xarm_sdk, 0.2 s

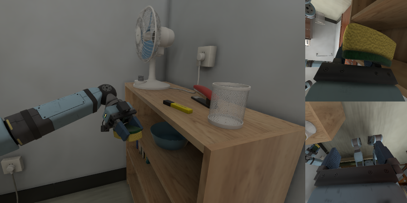R 583 93 1072, 0 0 -100, 0 -100 0, 94. L 408 566 724, 38 -73 -56, 89 46 0, 46. Camera 307 133 950, 35 90 -27, 93 -35 3
right.set_servo_cartesian([582.6, 93.0, 1072.0, -180.0, 0.0, 0.0])
right.set_gripper_position(850)
left.set_servo_cartesian([407.8, 565.6, 723.7, 179.5, 55.7, 116.8])
left.set_gripper_position(411)

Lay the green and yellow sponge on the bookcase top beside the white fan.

right.set_servo_cartesian([582.5, 93.1, 1072.1, -180.0, 0.0, 0.0])
left.set_servo_cartesian([408.6, 592.4, 768.7, 180.4, 55.8, 119.5])
left.set_gripper_position(389)
